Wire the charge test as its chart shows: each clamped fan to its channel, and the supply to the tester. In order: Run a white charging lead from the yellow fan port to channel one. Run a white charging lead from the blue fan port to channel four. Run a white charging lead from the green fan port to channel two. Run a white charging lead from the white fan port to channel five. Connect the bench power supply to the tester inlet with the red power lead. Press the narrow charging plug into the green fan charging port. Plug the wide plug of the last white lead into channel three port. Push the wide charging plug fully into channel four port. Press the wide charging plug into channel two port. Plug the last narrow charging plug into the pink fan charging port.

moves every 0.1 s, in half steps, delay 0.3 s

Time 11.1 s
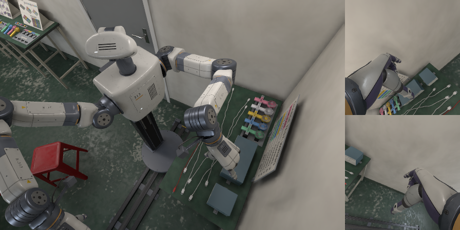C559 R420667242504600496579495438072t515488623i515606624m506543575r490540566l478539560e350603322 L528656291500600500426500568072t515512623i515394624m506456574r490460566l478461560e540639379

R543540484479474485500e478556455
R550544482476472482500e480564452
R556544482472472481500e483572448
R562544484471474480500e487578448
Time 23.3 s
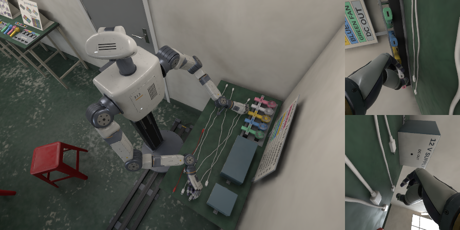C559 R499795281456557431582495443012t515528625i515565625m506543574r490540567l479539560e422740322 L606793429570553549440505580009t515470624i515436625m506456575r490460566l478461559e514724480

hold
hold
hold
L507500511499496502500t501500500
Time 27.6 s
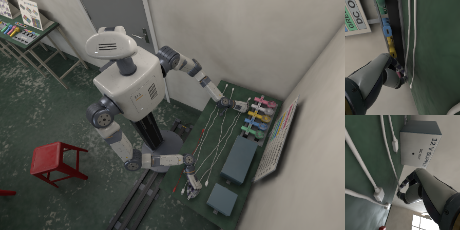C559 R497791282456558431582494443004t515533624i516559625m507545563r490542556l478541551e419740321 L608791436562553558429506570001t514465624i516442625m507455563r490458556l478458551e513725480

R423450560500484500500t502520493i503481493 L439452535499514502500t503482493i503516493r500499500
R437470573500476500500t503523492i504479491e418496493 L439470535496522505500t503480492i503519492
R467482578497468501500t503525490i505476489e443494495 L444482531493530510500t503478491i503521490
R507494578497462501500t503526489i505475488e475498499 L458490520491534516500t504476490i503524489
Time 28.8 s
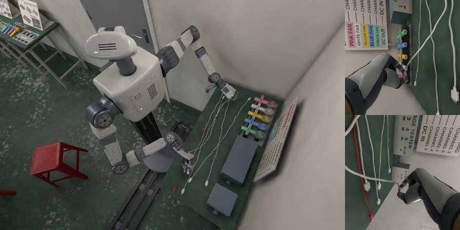C559 R499776317500557418600495496003t514533624i516559625m507545563r490543556l478542551e401741318 L586776444566574516471505596001t515465624i517442625m507455563r490457556l478458551e511687509

R570508564501460498500t504525490i504474488e545494497 L496506492501536498500t503480492i503518492
R567508567503460499500 L495508490499532491500t503477491i504521491
R566508569502460501500 L495508488498532485500t503479492i504519492
R564506570502460501500 L497510489498530480500t503478491i504521491
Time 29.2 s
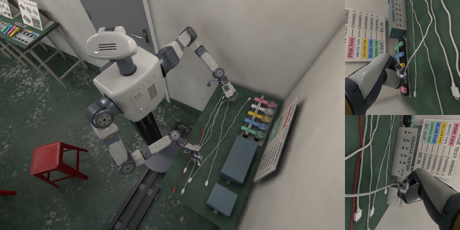C559 R517778331525557421596495527003t515534624i516559625m507545563r490543556l478542551e413740318 L585777442563578496500505600001t515465624i516443625m507455563r490457556l478458551e505692509

R561506572500460500500 L500508487496530480500t504475490i503523489
R559504573500460500500e553486498 L502510488494530479500t506476490i501524488
R556504574502460501500e555482498 L504510487492528479500t506483494i502517493
R556506574502460501500e558480501 L507512483493528481500t505490497i502509497
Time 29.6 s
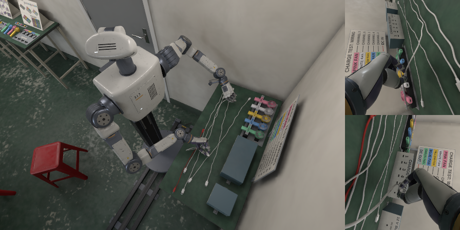C559 R530779346545557431585495552003t514534624i516558625m507545563r490543556l478542551e422739319 L585779439569570481522505597000t512464623i517443625m507455563r490457556l478458551e496705505

R559508573502460501500e561480507 L510514482493528483500
R564510570503460499500e568476509 L515516479494528486500t502489497
R568512563502462501500 L520518477495528490500
R570518545500468500500 L532520472497524495500
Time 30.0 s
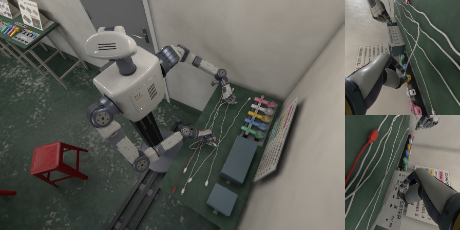C559 R541780360560557444571495571003t514534624i516558625m507545563r490543556l478542551e431736319 L586780436573560465540505592001t515465624i516442625m507455563r490457556l478458551e494714500

R572524525500474500500 L543526470499518497500
R563528501502486501500 L548528469500510500500
R551524485502494501500 L543526471500504500500
R536520480 L532518479
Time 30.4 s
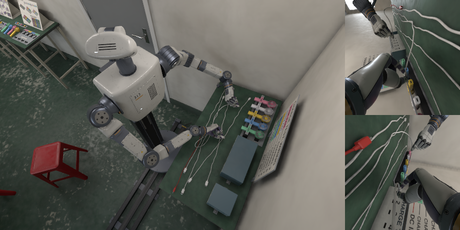C559 R555783372572557460551496586003t514534624i516558625m507545563r490543556l478542551e445731323 L590784430569553451556505583001t515465624i517442625m507455563r490457556l478458551e502720493

R524514484 L521512486
R511508491t503519493i503482492 L513506492
Rt503511496i502489496 L505504497
hold
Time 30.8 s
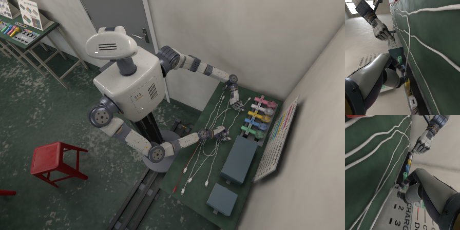C559 R566788369573557464547495588003t514534624i516558625m507545563r490543556l478542551e453728330 L599788425567553448558505581001t515465624i517442625m507455563r490457556l478458551e513724482

hold
hold
hold
R507498498503500499500 L508500496491492508500
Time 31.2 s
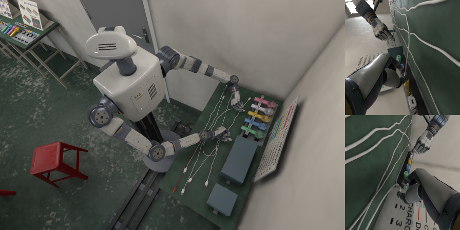C559 R566789369573557464547495588004t516533624i516559625m507545563r490543556l478542551e453728330 L600789424567553449558505581001t515465624i517442625m507455563r490457556l478458551e514724481

R514498494503502499500 L513500492483486514500
R519498491503502499500 L516500490484488510500
R518500491 L516500490
R513500492t501513497 L513500493500500500500
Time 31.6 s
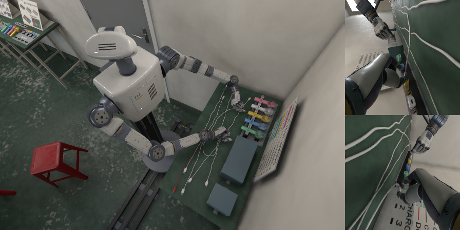C559 R567789369574557464547494588004t516533624i516559625m507545563r490543556l478542551e453728331 L600789424567553449555510583001t515465624i517442625m507455563r490457556l478458551e514724481

R511500493498498499500 L510500495503502499500
R506500494497498501500 L508500496505504497500
R503500497 L505500497
R503500497 L504500499503502499500
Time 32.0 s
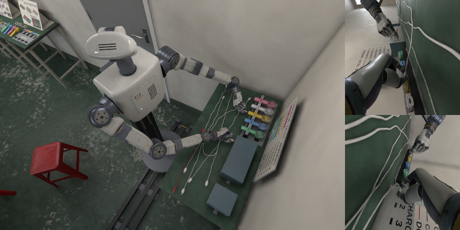C559 R570789367574557464548493587004t515533624i516559625m507545563r490543556l478542551e455727333 L603789422567553449552515584001t515465624i517442625m507455563r490457556l478458551e516726477

R501502496 L502502501503502499500
R503502497497500501500
R503502497497498501500t501514495i501486495 L503500499
R505502497t501517494i502484494 L505500497503502497500
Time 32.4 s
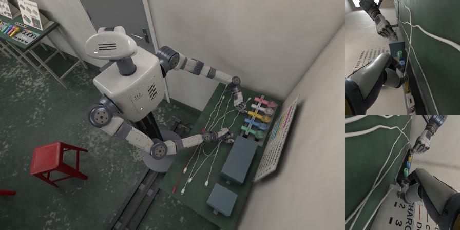C559 R571789366574557464547494588004t515533624i516559625m507545563r490543556l478542551e457726333 L604789422567553448554512583001t515465624i517442625m507455563r490457556l478458551e518725477

R506502495t502520493i503481493
Rt502522492i504478491 L505500497503502497500t501487495i501512495
Rt503524490i505476489 Lt501484494i502515494
Rt503527488i505474487 Lt501482493i502518493
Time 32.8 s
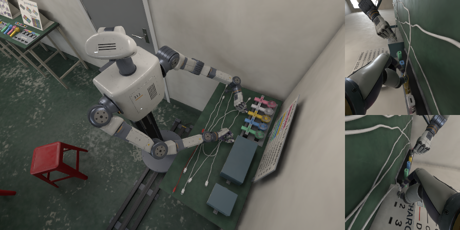C559 R571789366574557464546496589003t515534624i516559625m507545563r490543556l478542551e458725333 L604789422567553448555510583001t515465624i517442625m507455563r490457556l478458551e518725477

L503502499t502479492i504520492
Ri505474488 Lt502477490i504523490
Rt503528488i506472487e508490496 Lt503473488i503527487
Rt503529487i506472486 Lt507477490i497523488
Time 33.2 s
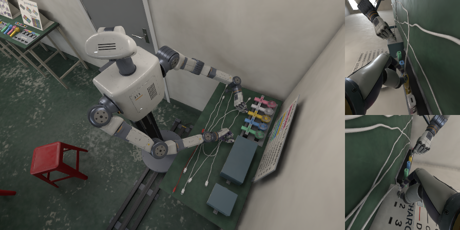C559 R571789366574557464546496588003t515534624i516558625m507545563r490543556l478542551e458725333 L604789422568553449556509582001t515464624i516442625m507455563r490457556l478458551e518725477

R503500497498500499500i506471486e516484490 Lt511485495i499517493
Re518482489 Lt513482493i502518492
Lt510482493i502516493
Re518480491 Lt506484495i500514495
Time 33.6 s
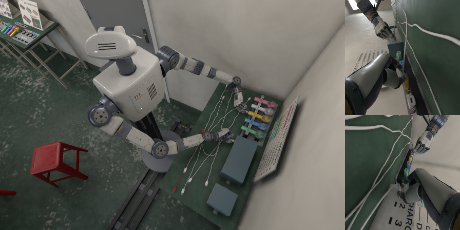C559 R571789366574557464546496588002t515534624i516559625m507545563r490543556l478542551e458724332 L604789422567553449556509582000t509463623i517443625m507455563r490457556l478458551e518725476

Re521476492 Lt503485495i501514495
R508500496502502501500 L506502500499498502500t502482493i503518493
R511502493504504499500 L509504497497498503500t502479492i504521491
R511504491503502499500 L510504495t503477490i505524489
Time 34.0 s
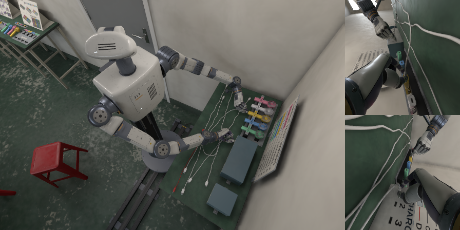C559 R571789366574557464546496589002t515534624i516559625m507545563r490543556l478542551e461721330 L604789421568553448556509582001t517464624i516442625m507455563r490457556l478458551e518725477

R512506487498500499500 L513504493500500500500t503474489i505527487
L513504493503500499500t503473488i505528486
R512504489499500502500
hold
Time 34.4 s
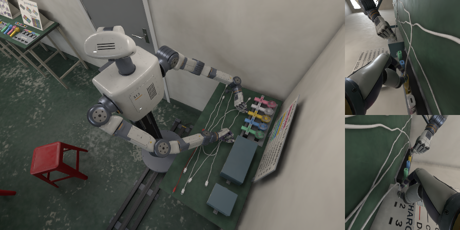C559 R572789366574557464547494588002t516534624i516559625m507545563r490543556l478542551e462720331 L605789421567553448556510583000t517464624i516442625m507455563r490457556l478458551e519725475

hold
Rt502528488 L514504494506504495500
Rt501530487i506469484 L517504493511508493500t502471486i506529484
Rt502530486 L519502493509506492500i506530484
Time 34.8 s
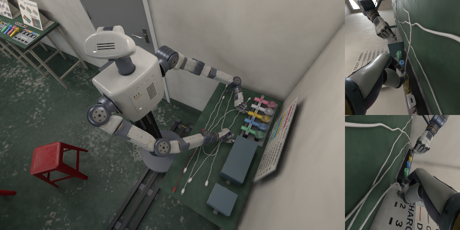C559 R572789366574558465546495588002t516534624i516559625m507545563r490543556l478542551e463719331 L605789421567553449556509583000t517464624i516442625m507455563r490457556l478458551e519725475

L514504494
Ri506468483
L510504495500500500500
hold
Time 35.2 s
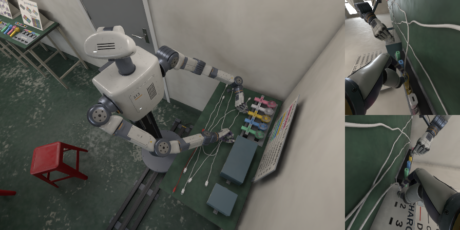C559 R572789366574558465546495588002t516534624i516559625m507545563r490543556l478542551e463719331 L606789421568553448559503581000t517463623i516442625m507455563r490457556l478458551e521724475

hold
R512500489501504498500 L510502495497498503500
R512498487503504499500 L513502493494496505500
R513498485503504499500 L514502494497496503500t500472486
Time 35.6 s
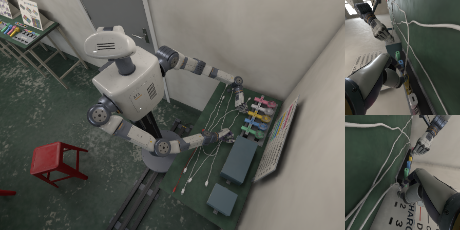C559 R572789366574558465546495588002t516534624i516559625m507545563r490543556l478542551e463719331 L606789421567553448559503580000t517463623i516442625m507455563r490457556l478458551e521724475

R513502485 L514504494
L514506494
L513508493
Re506494495
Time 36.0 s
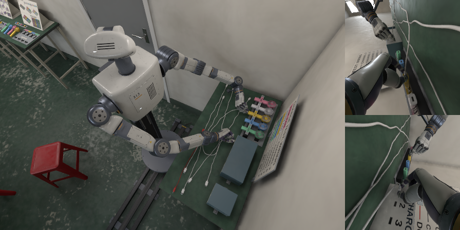C559 R572788366574558465548493588002t516535624i516559625m507545563r490543556l478542551e462720331 L606789421567553448558506581000t517463623i516442625m507455563r490457556l478458551e521724475

hold
Re512486495
R512502487 L513504492
L513502492
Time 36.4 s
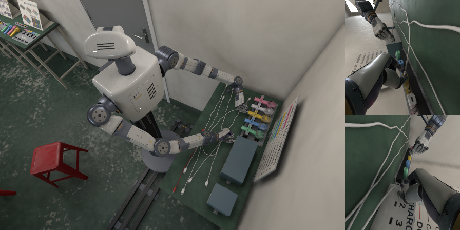C559 R572789366574557465548493588002t516535624i516559625m507545563r490543556l478542551e462720332 L606789421567553448558506581000t515463623i516442625m507455563r490457556l478458551e521724474

R512500487
Re495506503
hold
hold
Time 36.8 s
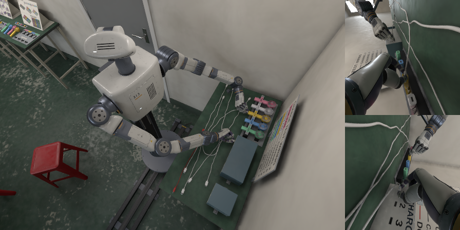C559 R572789366574558464548493588002t515535624i516559625m507545563r490543556l478542551e464718331 L606789421567553448558506581000t515463623i516442625m507455563r490457556l478458551e521724475

hold
L513502493495496503500
R511500487501502498500 L513500493492494506500
R511498485e493508502 L514500494
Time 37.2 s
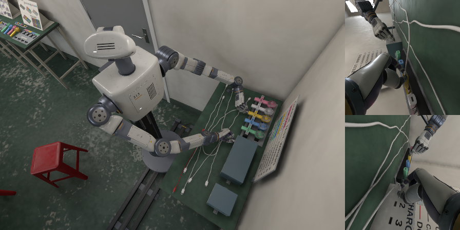C559 R572788366574558465548493588002t516534624i516559625m507545563r490543556l478542551e463719331 L606789421567553449558506581000t515463623i516442625m507455563r490457556l478458551e521724475

Rt501530486e493506502 L514500494
R512500481 L514502494
R512502481498502499500 L516504497501500498500
R512502481 L514506494
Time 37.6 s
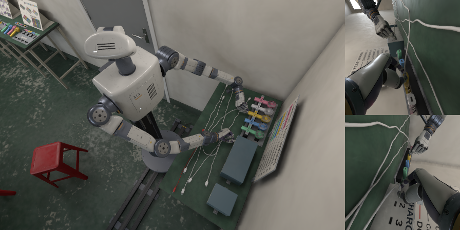C559 R572788366574558465548492588002t516535624i516559625m507545563r490543556l478542551e462720331 L607789421567553448556510582000t515463623i516442625m507455563r490457556l478458551e521724474

R514504481 L514508494t501473487i506531483
hold
Re510488495
hold
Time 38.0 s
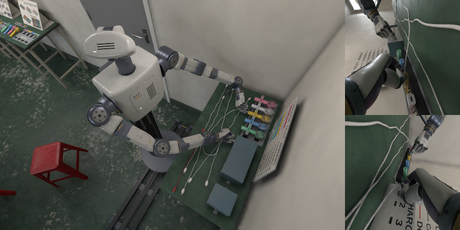C559 R572789365574557465548492588002t515535623i516559625m507545563r490543556l478542551e462720332 L607789421567553448556510582000t515463623i516442625m507455563r490457556l478458551e522724473

Re519476491
L513504493
R513502485 L513504492
R514500488 L511504491
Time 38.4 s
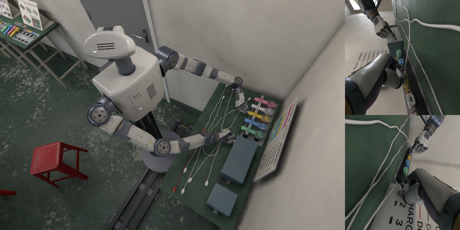C559 R572789365574557465548492588002t515535623i516559625m507545563r490543556l478542551e464718331 L607789421567553448556510582000t514463623i516442625m507455563r490457556l478458551e522725473

R514498488 L511500491
Re497502501
hold
R511498485 L513502493
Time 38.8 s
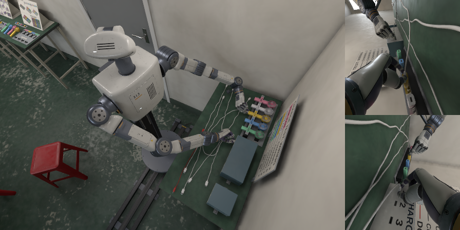C559 R573788365574557465548492587002t515534623i516559625m507545563r490543556l478542551e465717330 L607789420567553448556510582000t514464623i516443625m507455563r490457556l478458551e521725473

Re497502501
hold
hold
hold
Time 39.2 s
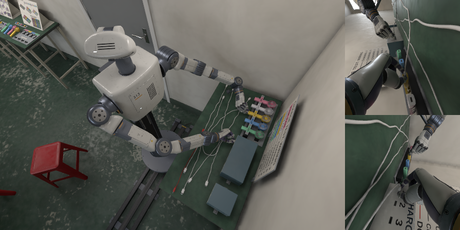C559 R573788365574558465548492588002t515534623i516558625m507545563r490543556l478542551e464718330 L607789420567553448556510582000t514463623i516442625m507455563r490457556l478458551e521725474

R504496495500500500500
R496494501
R491494508e497498482
R488492511e494502486 Lt506471487i506530485
R486498510t506522489i505477487e493504489
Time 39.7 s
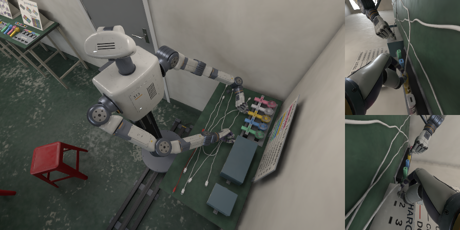C559 R572788365574558465548492588002t515534623i516559625m507545563r490543556l478542551e464718330 L607789420567553448556510582000t514463623i516442625m507455563r490457556l478458551e521724473

R493500508e495504494
Rt504496504i499505503m500499512r500497510l501497509e496504499 L513502493
Rt504497504i499504503
Rt503499503i499502502
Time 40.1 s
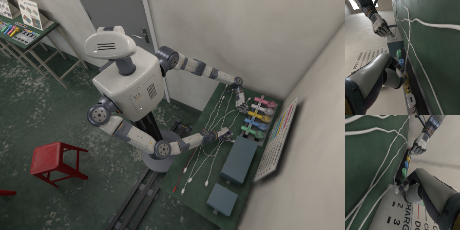C559 R570787367574557465548492588000t511543620i517549622m507545563r490543556l478542551e463718327 L607789420567553448556510582000t514464623i516442625m507455563r490457556l478458551e521725473

Rt502503501i500497501 L503502499500500500500
Rt502512496i502489496m500500499r500500499l500500499
Rt503524489i504477489m500500497r500500497l500500497 Lt504470486i506530484
Rt505534482i507468481l501500497
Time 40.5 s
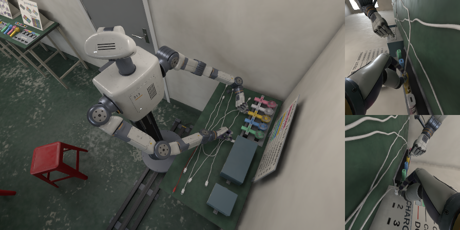C559 R569787368574557465548492588000t514540624i516554625m507543574r490540565l479539559e463718327 L607789420567553448556510582000t515463623i516442625m507455563r490457556l478458551e521725474

Rt505532483i506470482m500500497r500500497l501501497
Rt506530483m500500497l501500498
R501498498497500501500t506522487i505477487m500500498l500500499 L503502499
R499496497496498501500t505503496i502495496m500500502r500500502l500500502 L500502500
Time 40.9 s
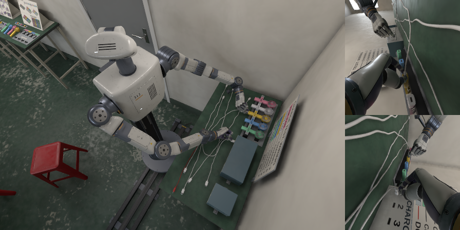C559 R570787368574558465548492588000t513544623i517551625m507544572r490540563l479539557e463718327 L607789420567553448556510582000t514464623i516442625m507455563r490457556l478458551e521725474

R499494497t504485500i500514501m500500504l500500503e500496492 L499502502
R496496499t502481501i499518502m500500504l500500503e496502492 L497502501
Rr500500502e495504494 L497502503t504471487
R498498499t500492501r500500502l500500501e495504496 L495502503t502479492i504522490
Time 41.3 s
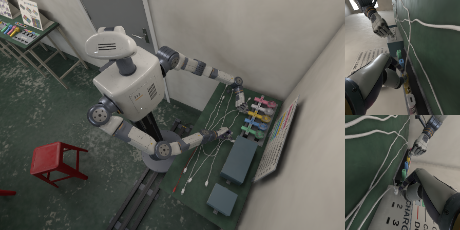C559 R570786367574557464547494588000t512543622i517551624m507544570r490540562l479539556e463717326 L607789420567553448556510582000t514464623i516442625m507455563r490457556l478458551e521725474

Ri499501500r500500502e496504501 Lt502482493i503519492r500500499
Rt500501501 Lt503478491i504522490
Rt500501501i499499500 Lt504475489i505525488
Lt505472487i506528485
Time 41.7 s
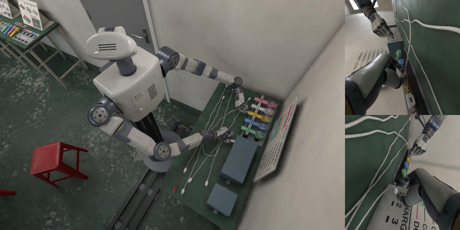C559 R569786367574557464547494588016t514525623i516568626m507544574r490540565l479539559e462718325 L606790421567553448556510582000t513464623i516442625m507455563r490457556l478458551e520725475

Rt501501500 Lt505470486i506530484
hold
hold
Rt500501500 Lt503480492i504520491
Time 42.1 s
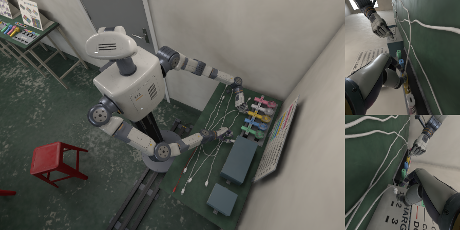C559 R569786367574557464547494588014t514526624i515568626m507544574r490540566l479539559e462718325 L606790421567553448556510582000t513464623i516442625m507455563r490457555l478458551e520725475

Lt501495499i501505499
Lt500502500i499498500
Lt500504500i497497500
Lt501504500i499497500
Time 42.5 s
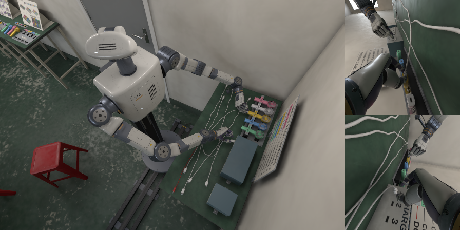C559 R569786367574557464547494588013t515527624i515568626m507544574r490540566l479539559e462718325 L606789421567553448556510582000t513464623i520442625m507455563r490457555l478458551e520725475

Li499498500
Lm500501502r500501502l500501501
Lt501502501i499498500m500502505r500501504l500502504
Lm500502507r500502507l500501503
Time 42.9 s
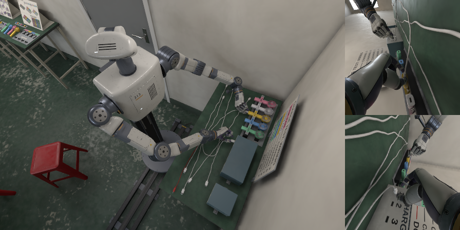C559 R569786367574557464547494588013t515528624i515568626m507544574r490540566l479539559e462718325 L606790421567553448556510582006t513468624i517438626m507455563r490457555l478458551e520725475

Li499499500m500500505r500500505l501501505
Lt501501500m500500503r500500502
Lm500500502r500500502l500500503
L499496502m499500502r500500502l500500502
